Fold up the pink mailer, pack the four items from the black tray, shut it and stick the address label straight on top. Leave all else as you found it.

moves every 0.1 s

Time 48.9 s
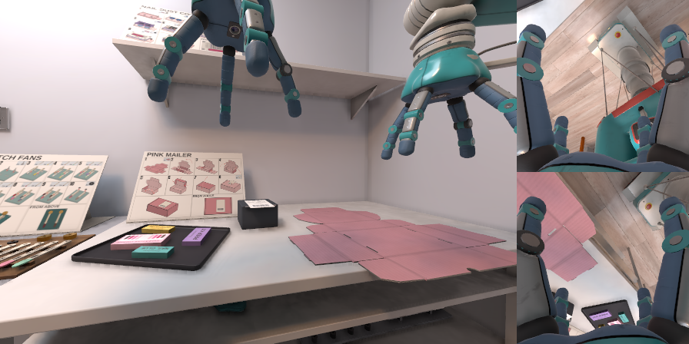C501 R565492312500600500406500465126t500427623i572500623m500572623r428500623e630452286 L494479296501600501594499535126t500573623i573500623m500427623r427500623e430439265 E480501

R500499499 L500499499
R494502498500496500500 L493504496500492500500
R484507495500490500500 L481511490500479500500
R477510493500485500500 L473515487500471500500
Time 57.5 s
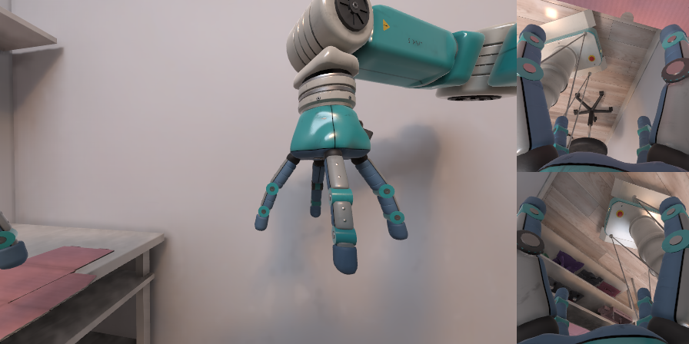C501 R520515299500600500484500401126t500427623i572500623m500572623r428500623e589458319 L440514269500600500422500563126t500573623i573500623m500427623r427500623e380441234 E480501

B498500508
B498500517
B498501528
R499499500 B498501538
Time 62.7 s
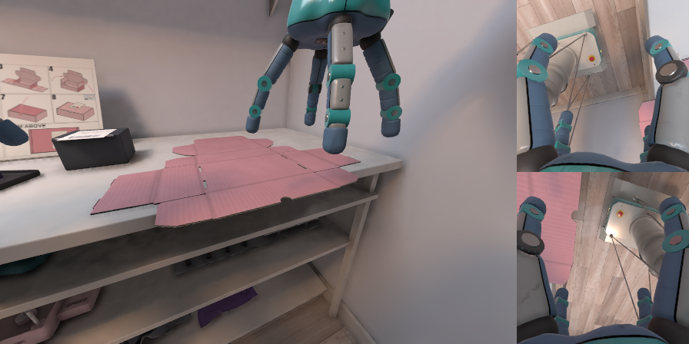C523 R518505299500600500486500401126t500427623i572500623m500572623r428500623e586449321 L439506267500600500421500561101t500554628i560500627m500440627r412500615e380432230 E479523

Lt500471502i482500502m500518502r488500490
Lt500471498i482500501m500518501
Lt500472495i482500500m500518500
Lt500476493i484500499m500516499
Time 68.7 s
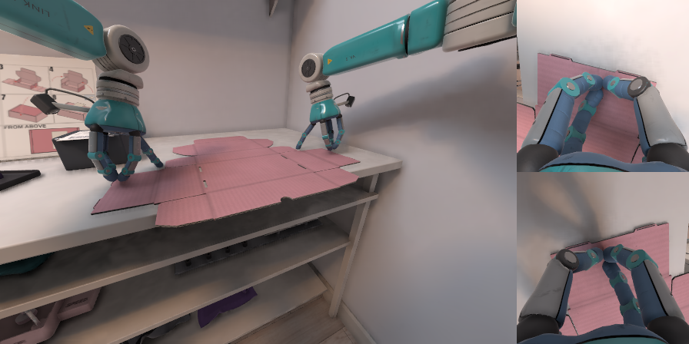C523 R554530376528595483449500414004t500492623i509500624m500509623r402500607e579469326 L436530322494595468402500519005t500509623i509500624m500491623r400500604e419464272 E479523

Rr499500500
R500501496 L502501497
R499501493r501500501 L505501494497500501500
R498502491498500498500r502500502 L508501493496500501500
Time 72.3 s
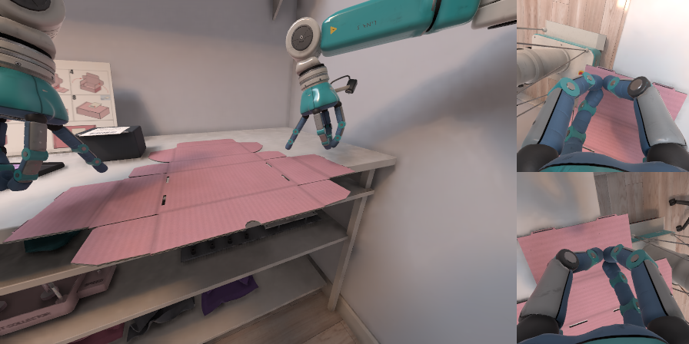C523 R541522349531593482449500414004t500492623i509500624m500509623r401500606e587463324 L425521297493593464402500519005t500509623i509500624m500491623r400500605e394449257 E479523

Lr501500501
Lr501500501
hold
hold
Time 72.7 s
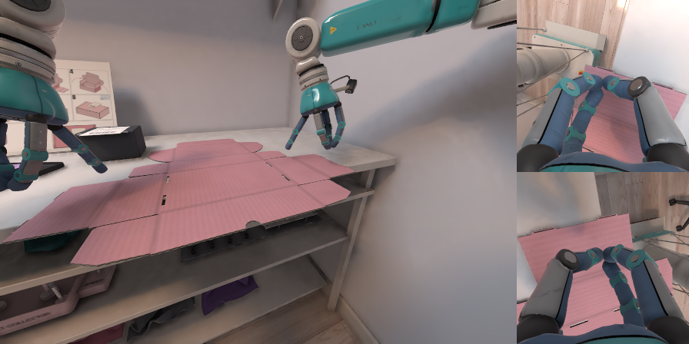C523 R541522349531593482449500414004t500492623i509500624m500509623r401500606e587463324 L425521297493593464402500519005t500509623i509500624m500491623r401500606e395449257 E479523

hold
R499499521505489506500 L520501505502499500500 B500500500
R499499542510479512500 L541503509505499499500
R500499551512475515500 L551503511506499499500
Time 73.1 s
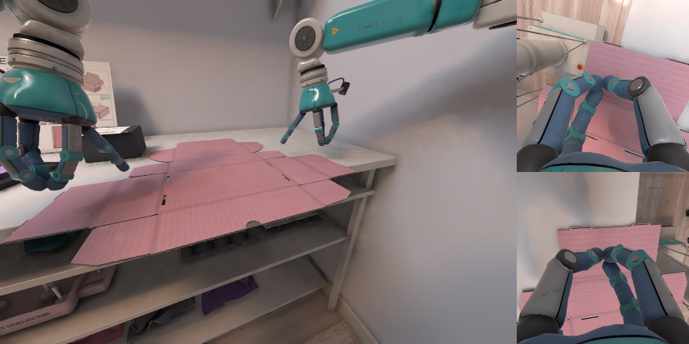C523 R541523361522597495466503406004t500492623i509500624m500509623r401500606e587463324 L436522300494595468402500518005t500509623i509500624m500491623r401500606e399449260 E479523

R499499551513474515500 L549504511506498499500
R498499550513474515500 L548504512506498499500
R499499551513474515500 L548504512506498499500
R500499552513474515500 L549504511506498499500
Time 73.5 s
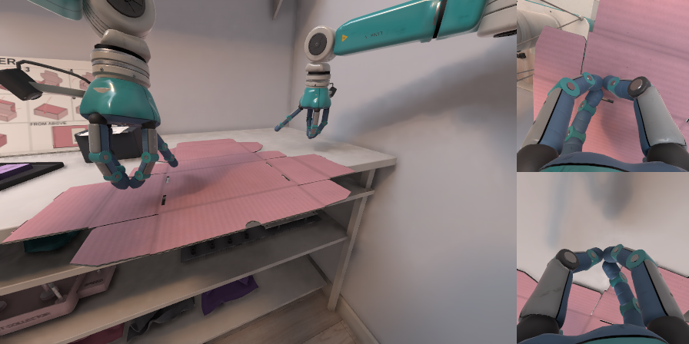C523 R539523384498599517502517401004t500492623i509500624m500509623r401500606e590466323 L457524306496597476401500515005t500509623i509500624m500491623r401500606e411451267 E479523

R499500552513475515500 L548504511506498499500
R498500551513475515500 L548503511506498499500
R498501548513476514500 L545504510506498499500
R496503533512482513500 L529510506504499499500
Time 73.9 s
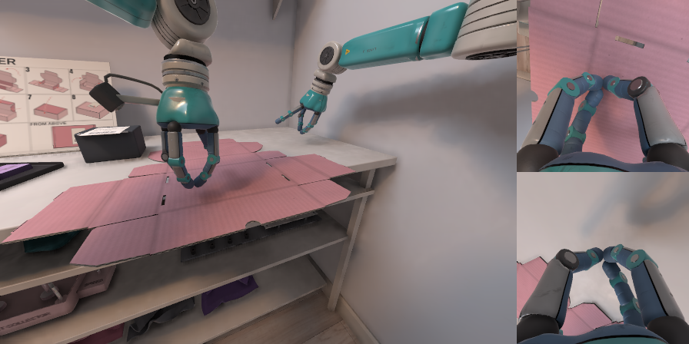C523 R538523405471591528530536412004t500492623i509500624m500509623r401500606e585473325 L477527311498599484401500513005t500509623i509500624m500491623r401500606e426453272 E479523

R492504516511489513500 L510516502502500500500
R490504507511492513500 L501516499505500501500
R491505506510493513500 L501512497509500503500
R491505506510493513500 L501508496513500505500
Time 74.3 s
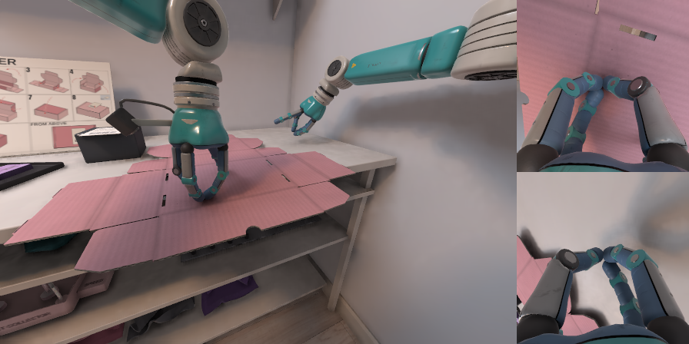C523 R533525409450579535532554422004t500492623i509500624m500509623r401500606e587480324 L478533312495600493401495512004t500508623i509500624m500492623r401500606e428455272 E479523

R490506506510493512500 L500508496516500507500t500499500
R491506506509493512500 L500509496517500507500r501500501
R491506507509493512500 L500509497517500507500t500500501m500500501
R490506507509493512500 L500509497516500507500
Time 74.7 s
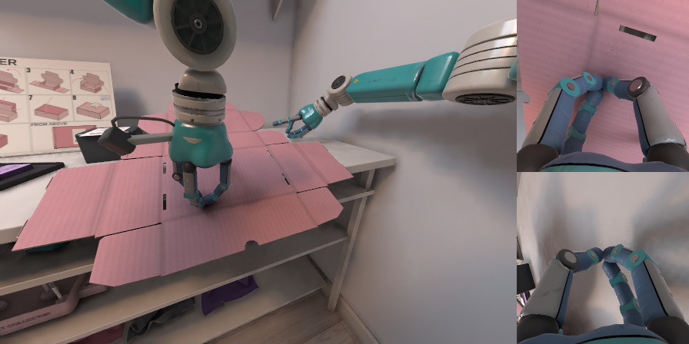C523 R528528412433564539529570434004t500492623i509500624m500509623r401500606e586488323 L478534311484597519402482509003t500508623i509500624m500492623r401500606e432446271 E479523

R489506506509494512500 L500509497515500506500t500500502
R480504500507495509500 L499508498510500504500
R469502492505497506500 Lt500501500m500500499
R462499488504497504500 Lt500502499m500500499
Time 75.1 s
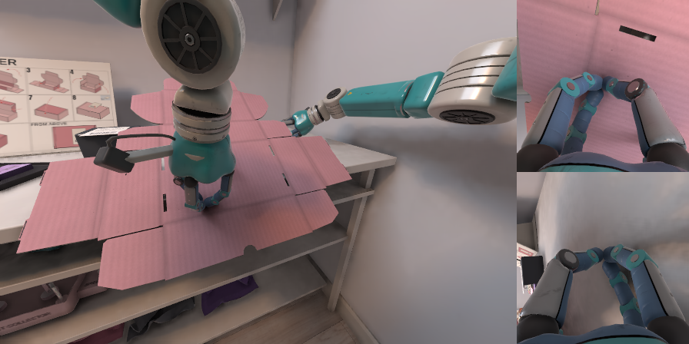C523 R518529411424552539524579443004t500492623i509500624m500509623r401500606e582495322 L478535311479593532403476506002t500507623i509500624m500492623r401500606e437442270 E479523

R462500487503497503500 Lt500503498
R461499487503498503500 Lt500503499
R463499488503498503500 Lt500503501m500499501
R476499492 Lt500502503m500497503
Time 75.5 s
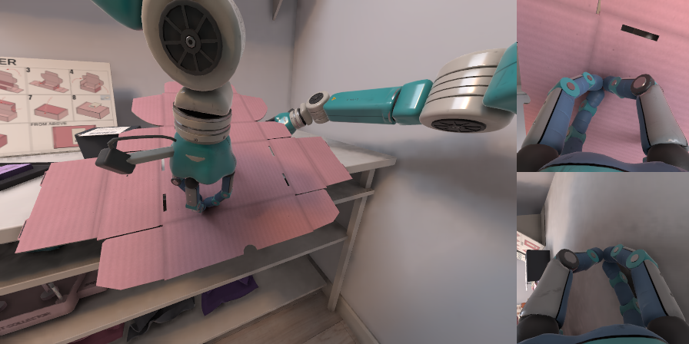C523 R502529405420547538523582447004t500492623i509500624m500509623r401500606e579498322 L479536311480593531403476507003t500509622i509500624m500493622r401500605e437443270 E479523

hold
Lt500499502m500498501
hold
R500499500 Lm500497501
Lm500498500
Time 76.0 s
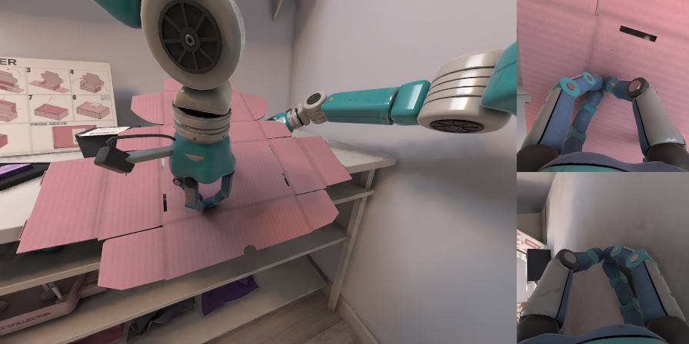C523 R501529405420547538523582447004t500492623i509500624m500509623r401500606e579498322 L478535311479593531403476507003t500507623i509500624m500491623r401500605e437442270 E479523

L499503501495500498500t500503500i501500500r534500518
L498500502486500495500r539500518
L497498503482500493500
Rr501500501 L496497506483501494500r523500506
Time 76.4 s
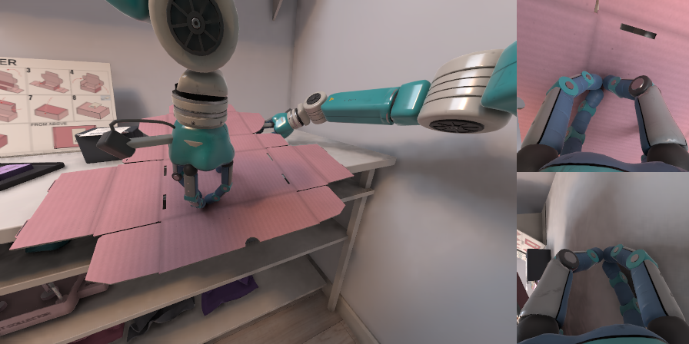C523 R501529405420547538523582447004t500492623i509500624m500509623r402500606e579498322 L479534311485597518402483510005t500510623i511500624m500491622r423500619e432445270 E479523

Rr501500501 L495497508491504497500r522500504
L495495511504507502500r521500504
L494493515514509505500r519500503
L495491517518510506500r517500502
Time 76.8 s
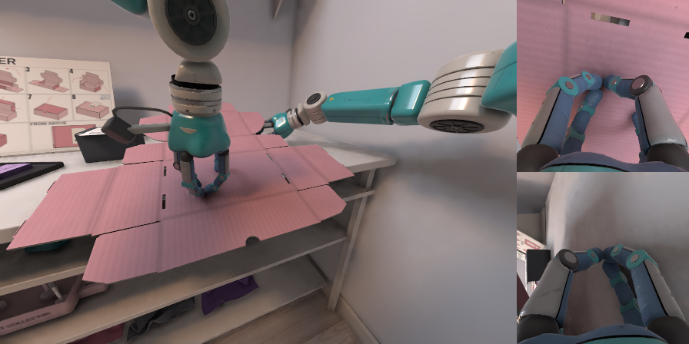C523 R501529405420547538523582447004t500492623i509500624m500509623r403500608e579498322 L477531316487596524404482519007t500510623i510500624m500490623r443500623e431444270 E479523

L495490518519510506500r513500500e510481494
L496490517519510506500r512500500e510484495
L497494514516509504500r512500500e507491497
L498503507509505502500r512500500e503500500
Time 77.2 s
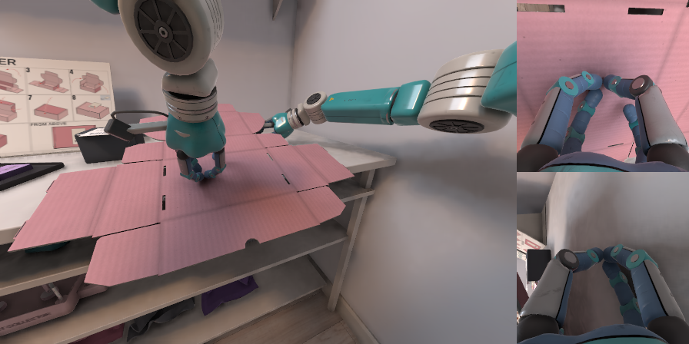C523 R501529405420547538523582447004t500492623i509500624m500509623r403500608e579498322 L475528324484586548408469525007t500510623i510500624m500490623r457500623e434438268 E479523

L500511502r512500500
L500514500r512500500
L500514499i502500501r512500500
Rr500500499 L499512499r512500500
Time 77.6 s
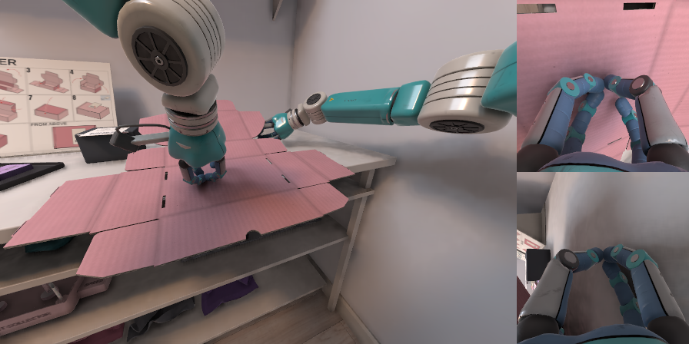C523 R501530405420547538523582448004t500492623i509500624m500509623r404500608e579498322 L475531325485583553409466526004t500510623i507500621m500493621r473500623e435441269 E479523

Lr512500500
Rr500500499 Lr513500500
Rr500500499 Lt500496498i498500499m500502499r505500497
Rr498500498 Lt500486492i486500491m500515491r516500490
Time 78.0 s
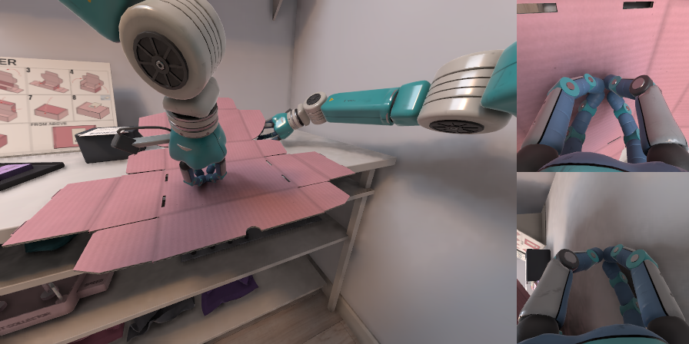C523 R501530405420546539523582448004t500492623i509500624m500509623r406500610e579498322 L475532326485583553409466526003t500510623i506500621m500493621r486500623e435441269 E479523

Rr495500496 L498509498t500480487i477500483m500523483r523500483
Rr495500497 L499511498t500487492i484500489m500517489r513500492
Rr496500497 L499512498t500495497i493500496m500507496r499500500
Rr495500495 L499512498t500505502i507500504m500493504r494500506
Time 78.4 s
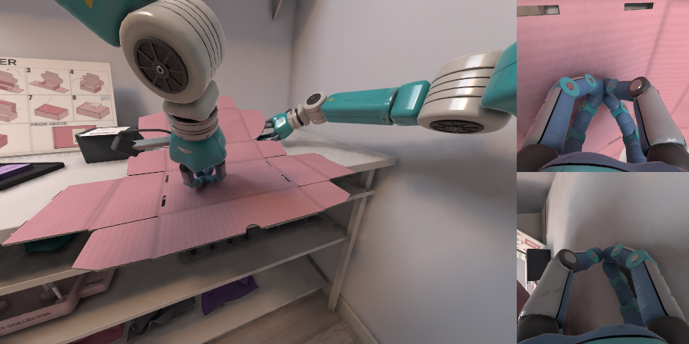C523 R501529405420546539523582448004t500492623i509500624m500509623r403500608e578498322 L475532326484583553409466526000t500506621i505500619m500495620r492500618e435442270 E479523

Rr496500497 L499512498r495500505
Rr499500499 L499511498i508500504m500493504r498500504
Rr502500501 Lt500501500i510500504m500491504r499500501
Rr499500499 Lt500494497i502500500m500499500r508500496
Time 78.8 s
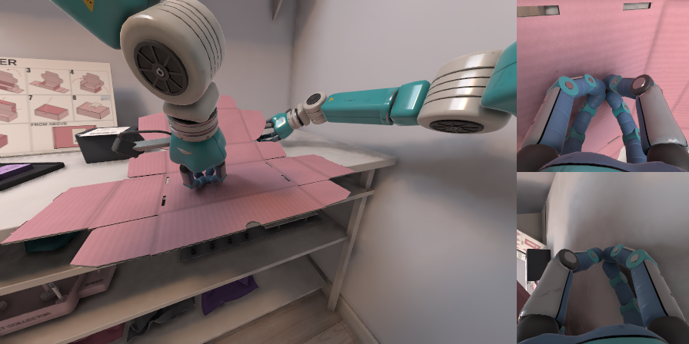C523 R501529405420546539523582448004t500492623i509500624m500509623r403500607e578498322 L475533326484583554409466526003t500511623i505500619m500494619r487500623e435442270 E479523

Rr496500496 Lt500488493i495500496m500506495r516500490
L499512498t500485491i490500492m500511492r520500487
R501498497497499499500r496500496 L499513497t500493496i498500499m500503498r508500495
R503494488489497492500 L499513497t500501500i507500504m500493504r497500501
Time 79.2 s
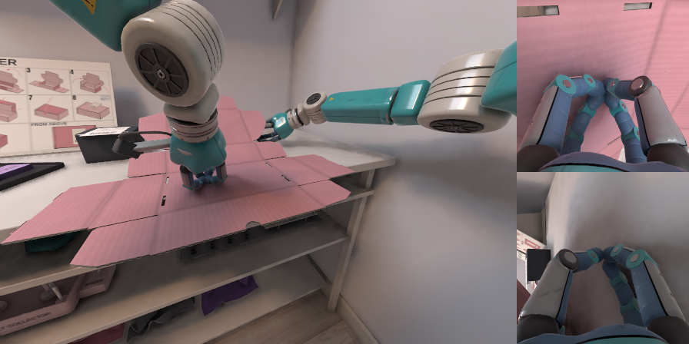C523 R501529405420547538523581446004t500492623i509500624m500509623r404500608e579498322 L475533326484583553409466526000t500507621i505500617m500494617r493500620e435442270 E479523

R506491478481494485500 L499514497i508500504
R508490474478493482500 Lm500493504
R509491473477493481500
R510491472478492479500 L499515497t500498500
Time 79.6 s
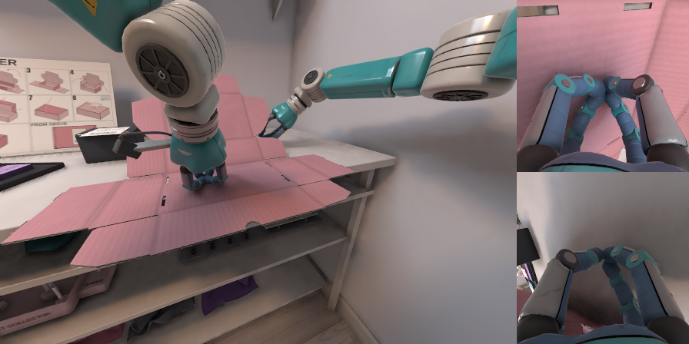C523 R505527394433573513545554429004t500492623i509500624m500509623r404500608e577485325 L475533326484583553409466526002t500509622i505500616m500494617r490500621e435442270 E479523

R510491469480491478500
R509494465482490479500 Lr501500500
R508498463486490479500 Lt500493496i500500501m500501501r508500496
R508503463492489477500 Lt500483489i486500491m500515491r522500485
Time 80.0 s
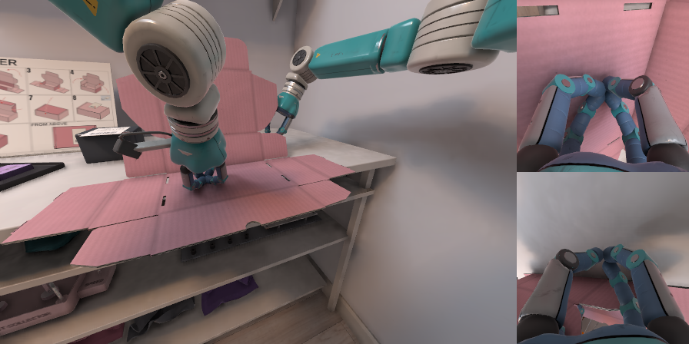C523 R510525379460590485566517426004t500492623i509500624m500509623r403500608e570477327 L475533326484583553409466526001t500508622i505500616m500494617r491500621e435442270 E479523

R507505466499488476500 Lt500476482i477500482m500524481r529500475
R505503473509492477500 Lt500478483r526500477
R504500478517496479500 Lt500480485i478500484m500523483r524500480
R507497479520501480500r499500499 Lr523500481
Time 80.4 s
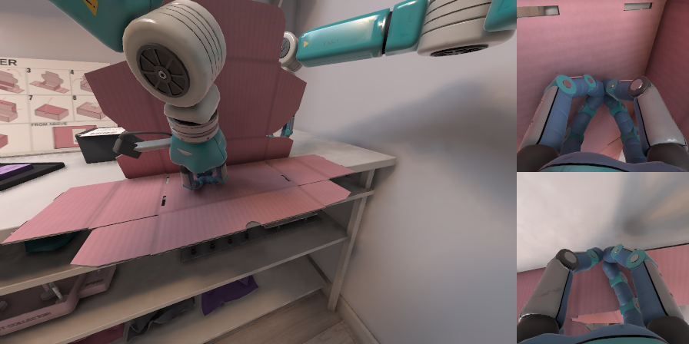C523 R513526367493599492575500434004t500492623i509500624m500509623r399500604e573470327 L475533326484583553410466526000t500506621i505500617m500494617r494500619e435442270 E479523

R507498483517503484500 Lt500482486i479500485m500522484r522500482
R500500502502500498500
R492504520488497511500 Lt500482487i479500486m500522485r521500483
R492506529483499516500r502500502
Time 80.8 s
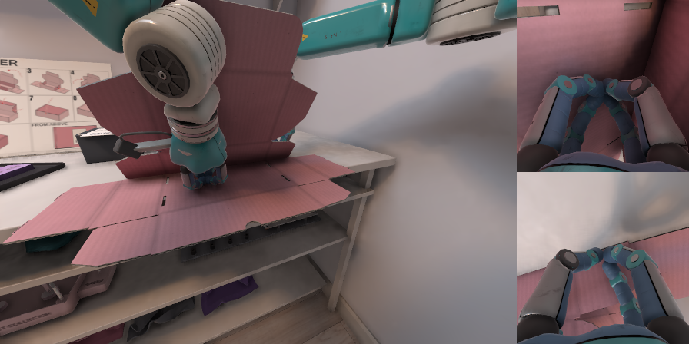C523 R514526367498600497574500433004t500492623i509500624m500509623r398500603e573469327 L475533326484583553410466526000t500506621i505500617m500495617r494500619e435442270 E479523

R494505530485503515500 Lt500483488i479500487m500522486r520500484
R500505530490506510500 Lt500485489i482500488m500519487r519500486
R505505531496507504500r499500499 Lt500491494i490500495m500511494r511500493
R514505529502509498500 Lt500497498i499500500m500502500r501500498
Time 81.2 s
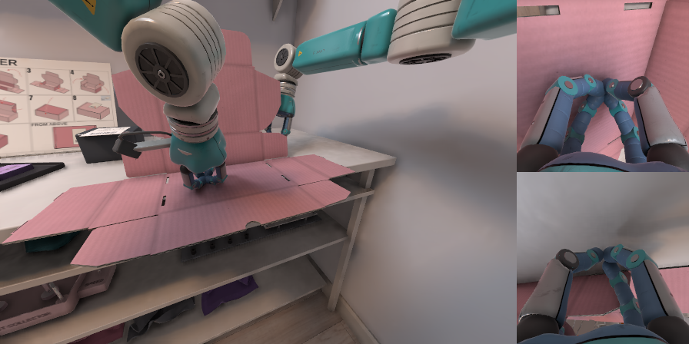C523 R513527377482597482570499429004t500492623i509500624m500509623r402500607e559474327 L475533326485583553409466526000t500506621i505500617m500495618r494500619e435442270 E479523

R521505524506511493500 Lt500501500i505500503m500495503r495500501
R529502517509512489500r499500499 Li506500503r496500501
R532498507511512485500 Li506500504m500495504r498500501
R534496502512512483500 Lt500499500m500494504
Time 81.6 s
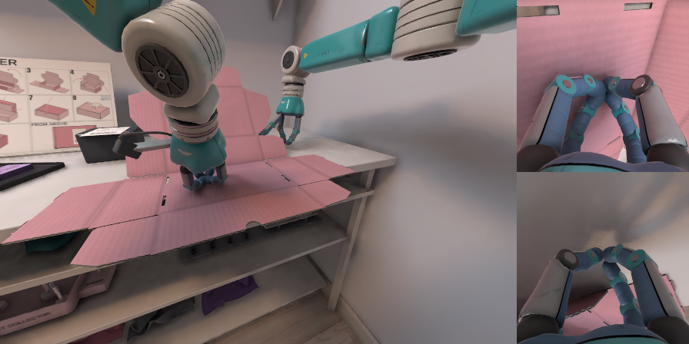C523 R525529386495600496556499417004t500492623i509500624m500509623r400500605e564472327 L475533326484583553409466526001t500509622i505500617m500494617r489500621e435442270 E479523

R532496500511511483500 Li507500504
R521497500507508488500 Lm500493504r501500500
R508498501
R501499501 Lt500498499i508500504
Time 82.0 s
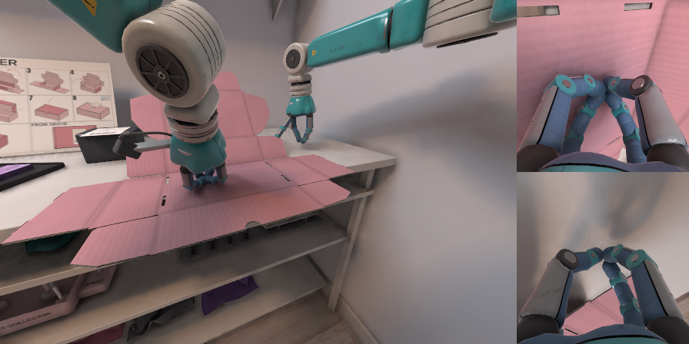C523 R534528386512599507546501411004t500492623i509500624m500509623r400500605e572468327 L475533326484583553409466526001t500509622i505500616m500494617r489500621e435442270 E479523

Lt500491495i498500499m500503499r511500494
R500500500500500499500 Lt500483488i486500490m500515490r523500484
R499500490502501495500 Lt500478483i478500483m500523482r528500477
R497499477505503490500
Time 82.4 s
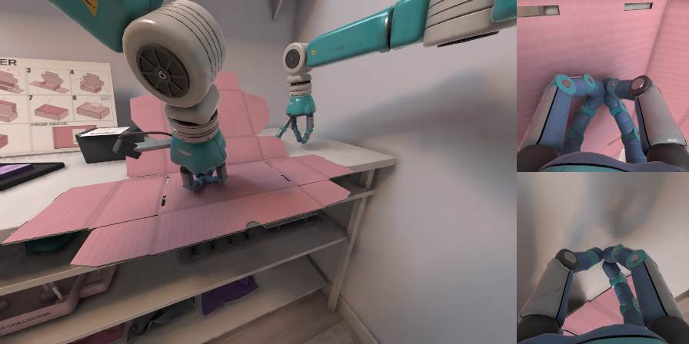C523 R534527385515599508546500411004t500492623i509500624m500509623r400500605e573468327 L475533326484583553409466526000t500507620i505500616m500494617r494500619e435442270 E479523

R500493471504505491500 Lt500479484i477500482m500524481
R505486470501506496500 Li476500482m500525481
R504484473500506500500
R501491484
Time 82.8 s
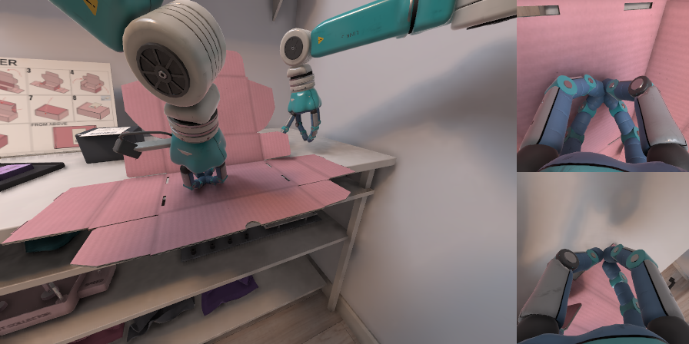C523 R536523372523597511538501407004t500492623i509500624m500509623r401500606e581462326 L475533326484583553410466526000t500506620i505500617m500495617r494500619e435442270 E479523

Lt500480485m500525481r525500479
Li477500482m500524481r524500480
R500500501500500500500r500500499 Lt500483489i481500487m500520486r520500485
R499498497500501500500 Lt500489493i488500493m500513493r512500491
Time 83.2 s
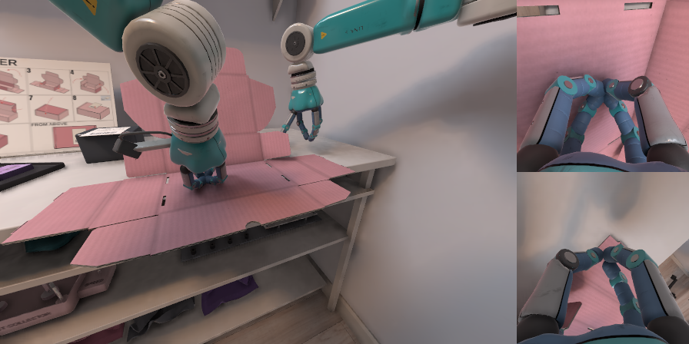C523 R536523371523597510537501407004t500492623i509500624m500509623r402500607e582462325 L475533326484583553410466526000t500506621i505500617m500495617r494500619e435442270 E479523

R497495489499503500500r501500501 Lt500496497i497500499m500504499r504500497
R493492479498506501500r503500502 Lt500501501i506500504m500495504r495500502
R488492472499512501500r501500501 Lt500501500
R484494469499518500500 Li506500504m500494504
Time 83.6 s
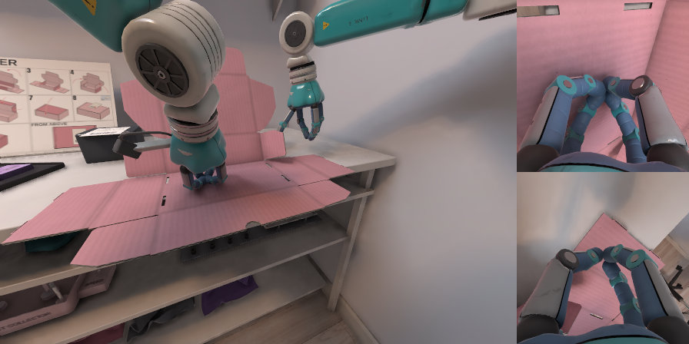C523 R533520363523597507527500404004t500492623i509500624m500509623r407500610e583460325 L475533326484583553409466526001t500509622i505500617m500495617r490500621e435442270 E479523

R480496469499523499500r496500497 Li507500504
R476499470499526499500r494500495
R473503474499528499500r493500494 Lt500498500m500493504r501500500
R480502485500520498500 Li508500504
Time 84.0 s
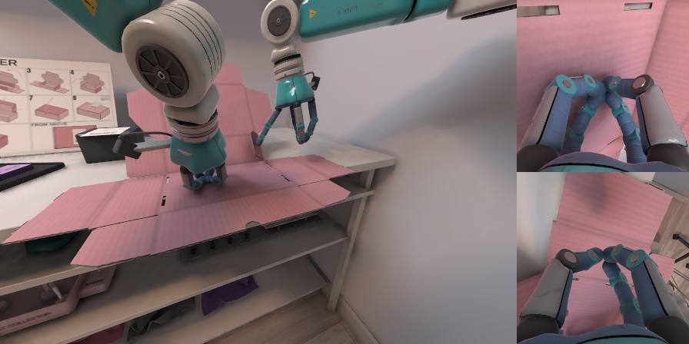C523 R524520349525597497490500401004t500492623i509500624m500509623r403500608e577461326 L475533326484583554409466526002t500509622i505500617m500494617r489500621e435442270 E479523

R501495506500497496500r497500497 Lm500492504
R520490523499479495500r501500501 Lt500496498i504500503m500496503r504500498
R528489531500475494500r501500501 Lt500487492i491500495m500510495r517500489
R527488529500479494500r502500502 Lt500479484i480500485m500521484r527500478
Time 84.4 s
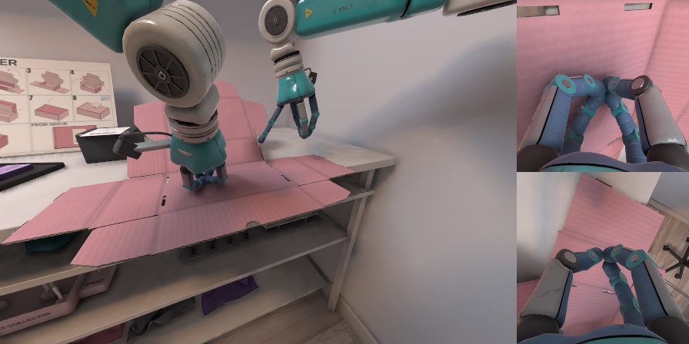C523 R527517354531595501503500400004t500492623i509500624m500509623r401500606e577459326 L475533326484583553409466526001t500509622i505500616m500494617r491500620e435442270 E479523

R524483520500483494500r501500501 Lt500478484i478500484m500523483r526500479
R522476510501487496500 Lt500480485r524500481
R520468500501490498500 Lt500480485m500523483
R516469495500493500500r500500499 Lm500523483
